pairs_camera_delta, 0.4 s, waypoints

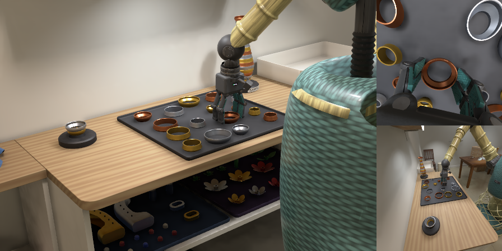R 134 -36 1814, 0 90 44, -83 24 -51, 72. Camera 669, -5 -93 -37

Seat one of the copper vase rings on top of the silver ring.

position x=-8 y=-32 z=-14 grip=-2
